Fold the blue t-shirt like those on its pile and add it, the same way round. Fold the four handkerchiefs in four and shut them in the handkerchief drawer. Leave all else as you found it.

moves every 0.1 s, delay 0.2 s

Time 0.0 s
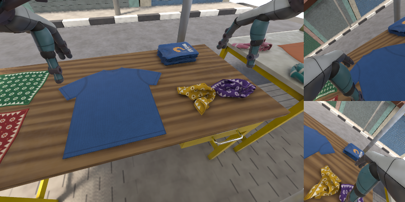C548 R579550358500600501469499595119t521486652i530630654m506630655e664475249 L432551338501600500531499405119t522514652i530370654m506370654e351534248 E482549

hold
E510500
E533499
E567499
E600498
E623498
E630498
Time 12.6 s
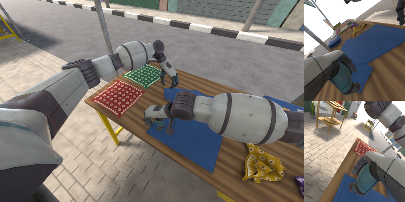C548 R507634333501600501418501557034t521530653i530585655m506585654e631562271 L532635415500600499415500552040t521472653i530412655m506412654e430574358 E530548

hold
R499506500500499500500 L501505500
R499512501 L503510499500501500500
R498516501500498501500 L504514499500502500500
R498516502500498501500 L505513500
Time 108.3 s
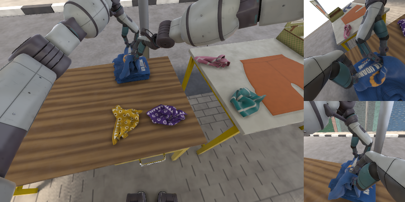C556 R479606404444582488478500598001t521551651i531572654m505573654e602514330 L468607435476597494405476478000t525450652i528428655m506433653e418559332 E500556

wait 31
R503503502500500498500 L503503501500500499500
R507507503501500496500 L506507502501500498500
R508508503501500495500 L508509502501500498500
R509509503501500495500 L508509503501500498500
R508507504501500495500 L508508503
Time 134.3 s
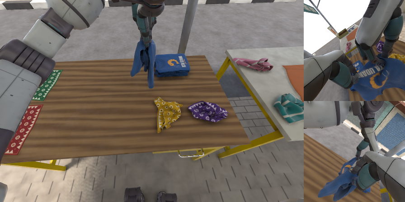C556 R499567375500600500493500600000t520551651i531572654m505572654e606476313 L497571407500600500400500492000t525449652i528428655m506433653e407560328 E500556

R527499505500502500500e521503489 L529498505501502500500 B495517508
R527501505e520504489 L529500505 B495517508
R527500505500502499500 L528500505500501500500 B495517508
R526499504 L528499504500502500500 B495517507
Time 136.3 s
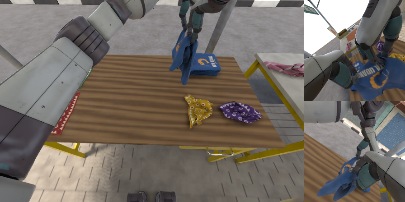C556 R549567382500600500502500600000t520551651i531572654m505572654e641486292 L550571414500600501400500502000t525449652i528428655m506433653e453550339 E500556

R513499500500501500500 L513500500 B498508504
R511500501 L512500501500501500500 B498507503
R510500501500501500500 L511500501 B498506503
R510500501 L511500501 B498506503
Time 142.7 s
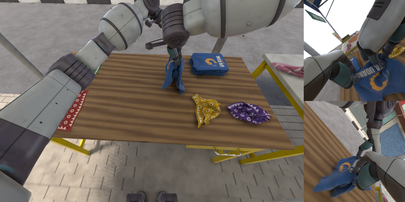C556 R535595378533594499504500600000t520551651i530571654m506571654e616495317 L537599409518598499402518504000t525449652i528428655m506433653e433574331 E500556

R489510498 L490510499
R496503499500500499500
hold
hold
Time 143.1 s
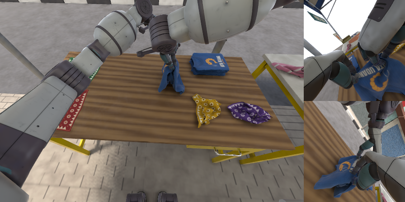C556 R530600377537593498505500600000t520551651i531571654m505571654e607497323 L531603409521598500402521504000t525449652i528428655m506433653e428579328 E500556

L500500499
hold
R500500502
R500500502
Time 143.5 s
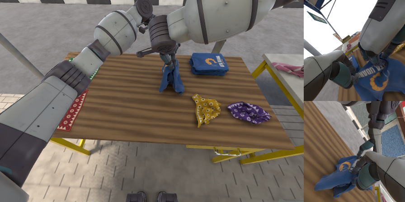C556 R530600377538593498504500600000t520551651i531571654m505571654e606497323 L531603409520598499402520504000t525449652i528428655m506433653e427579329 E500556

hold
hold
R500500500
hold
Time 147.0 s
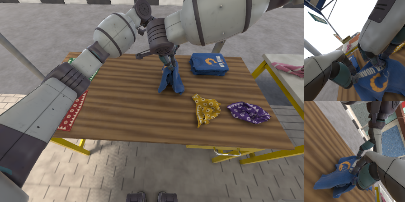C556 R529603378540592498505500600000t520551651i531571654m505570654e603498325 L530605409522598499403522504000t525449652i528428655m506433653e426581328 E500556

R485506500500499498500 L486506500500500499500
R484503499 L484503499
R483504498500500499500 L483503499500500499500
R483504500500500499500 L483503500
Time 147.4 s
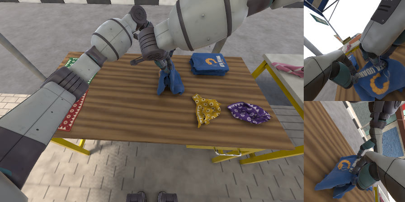C556 R524607377544590498504500600000t520551651i531571654m505570654e595499328 L525609409525597498403525504000t525449652i528428655m506433653e423584325 E500556

R483505500499500498500 L483504500
R482504500 L484504500500500499500
R482504500500500499500e479502506 L483503500
R483504500501500499500 L483503499
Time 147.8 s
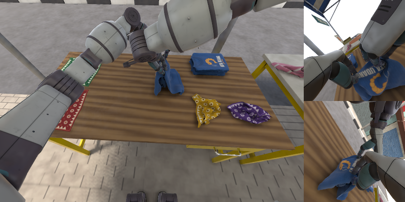C556 R517609377546589498504500600000t520551651i531571654m505570654e588502331 L518611409526597499403526504000t525449652i528428655m506433653e419585323 E500556

R483504499500500498500 L483502499
R483505499 L483504499
R483503500500500499500 L483503501500500499500
R483503500e488512505 L483503501
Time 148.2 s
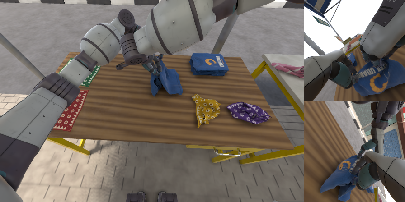C556 R510611377548588498504500600000t520551651i531571654m505570654e580504334 L512613409527596499404527504000t525449652i528428655m506433653e415587321 E500556

R484504499500500499500e492520506 L485503500
R490503499e496515504 L490501500
R497501500e497507502
Le500500500
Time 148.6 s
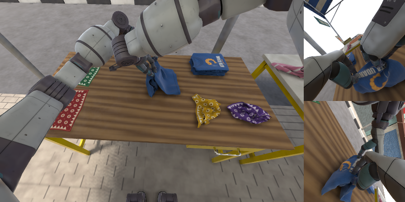C556 R503612377549587498504500600000t520551651i531571654m505570654e575509336 L505614408528596499404528504000t525449652i528427655m506433653e411588319 E500556

hold
L500497501500500499500
L500503499
hold
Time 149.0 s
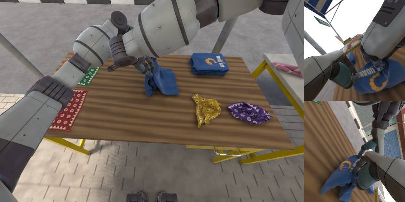C556 R502612377549587498504500600000t520551651i531571654m505570654e574509336 L504613408528596499404528504000t525449652i528427655m506433653e410588319 E500556

hold
hold
L501500500
R501499499 L501501500
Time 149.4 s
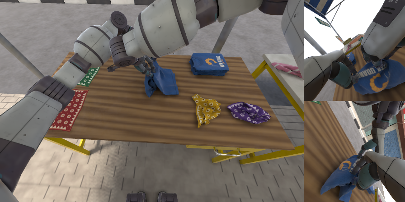C556 R502613377549587498504500600000t520551651i531571654m505570654e574509336 L504614408528596498404528504000t525449652i528427655m506433653e410588319 E500556

R501500500
hold
R500500500
hold
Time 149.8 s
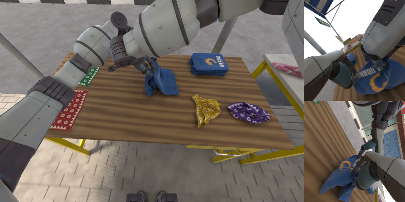C556 R502612377549587498504500600000t520551651i531571654m505570654e574509336 L504614408528596498404528504000t525449652i528427655m506433653e410588319 E500556

Li501521492
hold
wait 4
R495503500500500501500 L495503500500500501500
R489506499500500503500 L491506500500500502500
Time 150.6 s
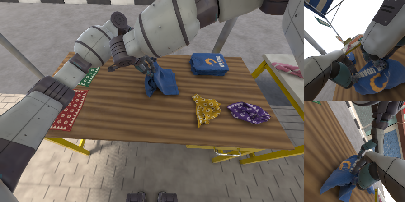C556 R502612377549587498504500600000t520551651i531571654m505570654e574509336 L504614408528596498404528504000t526449652i530427655m506433653e410588319 E500556

R486508499500500504500 L488507500500500503500
R486508500501500504500 L488507499
R487508499501500504500 L488507499501500502500
R487508498500500504500 L488508499501500503500
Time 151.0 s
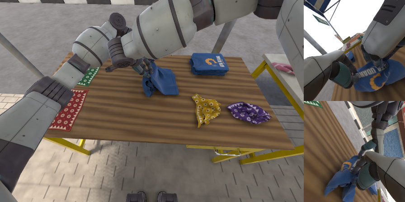C556 R498615377546589498504500600000t520551651i531571654m505570654e573512337 L500616408525597498403525504000t526449652i530427655m506433653e409588318 E500556

R487507499500500504500 L488507500500500503500
R487507500500500504500 L489507499500500503500
R486508499500500504500 L489508499
R486508499500500504500 L488507499500500502500
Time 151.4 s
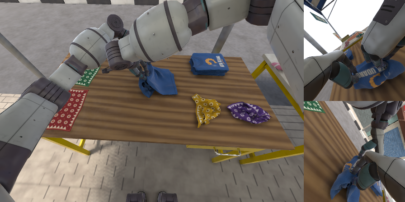C556 R492618376541591498505500600000t520551651i531571654m505570654e571516338 L495619408522598499402522504000t526449652i530427655m506433653e406588317 E500556

R487508499501499504500e494506501 L488507500500500503500e493496498
R487508500501500504500e495504501 L488507500500500503500
R487509499500500505500 L488509499500500503500
R487511499500500506500 L487512499500500504500
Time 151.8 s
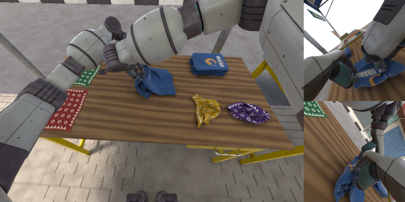C556 R486622376536593499504499600000t520551651i531571654m505570654e569519339 L490623408518598499402518504000t526449652i530427655m506433653e404588316 E500556

R487511500500500506500 L488512500500500504500
R487511500500500506500 L488511500500500504500
R486512499500500506500 L488512500500500504500
R486511499501500507500 L487512500500500504500
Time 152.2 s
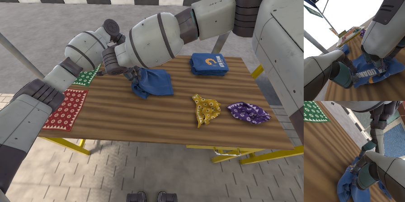C556 R480626376529596499505500600000t520551651i531571654m505570654e567523339 L484627408513599499401513504000t526449652i530428655m506433653e402588315 E500556

R486511499501500507500 L487512500500500504500
R487512499501500506500e498510501 L487512500501500504500
R487512500500499506500e496509501 L488511500501500504500
R487511500500499506500 L488512499500500505500
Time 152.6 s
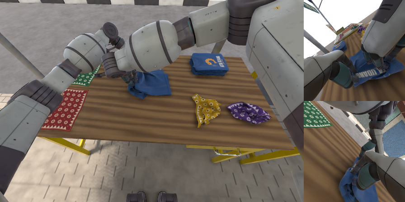C556 R474631376520598499505500600000t520551651i531571654m505570654e567529340 L479633407508600500400508504000t526449652i530428655m506433653e400588314 E500556

R487511500500500507500m501493497 L488511500500500505500
R488511499500500506500 L489511500500500504500
R492507500501500504500 L492507500
Rt504521492
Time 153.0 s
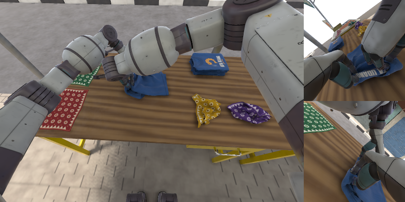C556 R469636376511599499504500600000t520551651i531571654m505570654e566533340 L473637407501600500400501504000t526449652i530428655m506433653e398588313 E500556

hold
hold
hold
R500501498t504518493i499484494 L499500500t498481493i499519493m500505498
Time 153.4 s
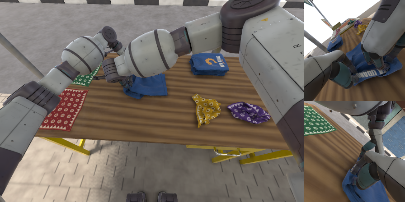C556 R467637376509600500504499600000t520551651i531571655m505570654e565535340 L472638407500600500400500504000t526449652i530428655m506433653e398588313 E500556

R500501496t503508497i499490497m501497499 L497500500t497491497i499512496m500501499
R500500495t502494501i499501499m500504500 L496500500t496505501i500501499m500494501
R500499495t501492502i499501500m500502501 L496500500t496506501m500496501
R500500495t501489502i499504500m500506501 L496500500t495510501i501497499m500493501
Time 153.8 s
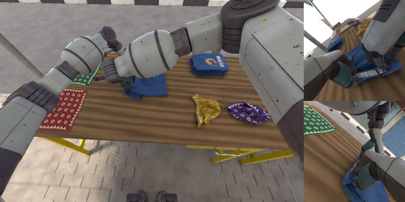C556 R467637375509600500504499600000t520551652i531572655m506570654e565535340 L471638407500600500400500504000t526450652i529428655m506432653e397588312 E500556

R500500495i500502500m500502500 L497500500t497506501i500499500m500497501
R500500495t500494500i500505499m500505500 L497500500t497508500i500495500m500495500
R500500496t500494500i500507500m500506500 L497500500t500506500i500494500m500494500
R500499497t500492500i500509500m500509500 L498499500t501507500i500491500m500492500
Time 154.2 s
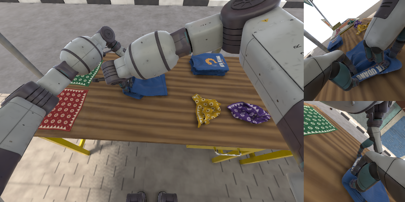C556 R467637373509600500504499600015t521540654i530575655m506575654e566536340 L470638407500600500400500504013t521459654i530426655m506426655e397588312 E500556

Rt500492500i500508500m500509500e499496500 L499498500t501508500i500490500m500491500
R500498500m500506500 Lm500493500
R500497500i500502500 L500497500
R500487500 L500487500e497492502
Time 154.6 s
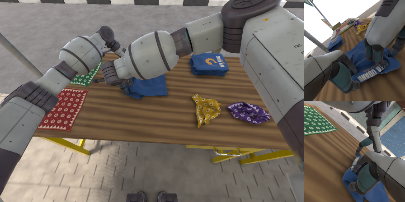C556 R467636372509600500504499600033t521532653i530585654m506585654e566535340 L469638407500600500400500504031t521468653i530416654m506416654e396588312 E500556

R501473500 L501473500e495487504
R505460499 L506460500e497483507
R509459496 L511460499
R507472497 L509471500
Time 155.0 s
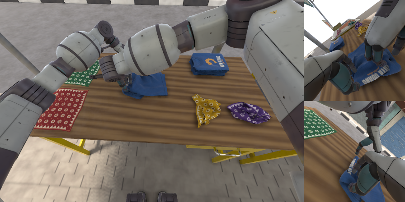C556 R467629372509600500504499600036t521530653i530586654m506586654e567531340 L469631407500600500400500504036t521470653i530414654m506414655e395585312 E500556

R503490499
L500501501
hold
hold
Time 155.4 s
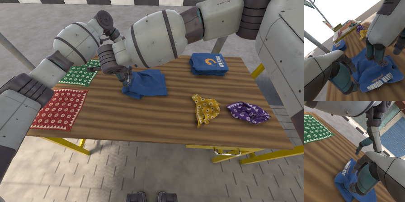C556 R469620371509600500504499600036t521530653i530586654m506586654e571525339 L472621407500600500400500504036t521470653i530414654m506414655e395581315 E500556

hold
hold
L501500499
hold
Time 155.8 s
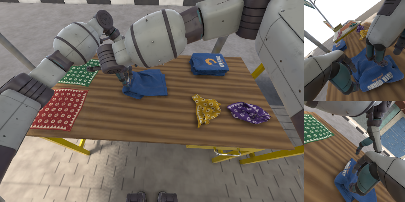C556 R469620371509600500504499600036t521530653i530586654m506586654e571525339 L472621407500600500400500504036t521470653i530414654m506414655e395581315 E500556

hold
hold
hold
R508501500499494500500t500501500i500499500m500499500 L506500501t500499500i500501500m500501500
R515502500499487501500e525495496 L513501501
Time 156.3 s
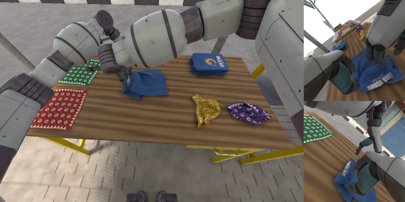C556 R469620371509600500504499600036t521530653i530586654m506586654e571525339 L472621407500600500400500504036t521470653i530414654m506414655e395581315 E500556

R520502500499483501500e533494494 L518502501
R520502500499483501500e536495492 L518502501
R519502500499483502500e535496491 L516501502
R518503500499484502500 L515502501
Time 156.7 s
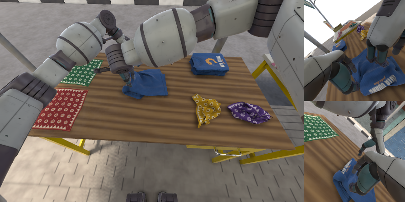C556 R474620370509600501489500599034t521531653i530585654m506586654e579522337 L477621407500600500400500504035t521469653i530415654m506414654e398582316 E500556

R518505499499484501500 L515506500
R519501501499484501500 L515501502
R519502500498483501500 L516502501
R519503500499483501500e530495488 L517503501
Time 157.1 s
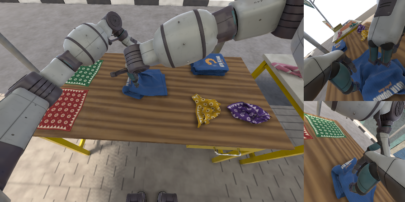C556 R482621371508600502466501594034t521531653i530585654m506585654e593522334 L483622408500600500400500504034t521469653i530415654m506414654e402582318 E500556

R519502500499484502500e527494488 L516502501
R519502500499484502500e525493488 L515501501
R519504500498484501500 L516503501
R519502501498483501500 L516501502
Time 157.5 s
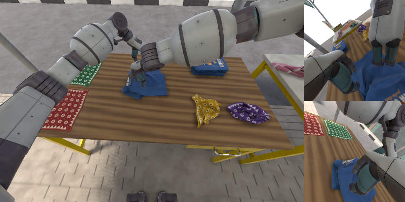C556 R489623371506600503444501583034t521531653i530585654m506586654e604520330 L490623409500600500400500504034t521469653i530415654m506414654e406583320 E500556

R518503500498483501500 L516502501
R519503500499484501500 L516503501
R519502501499484501500e512487491 L516502501
R519503500498484501500e512495492 L515502501
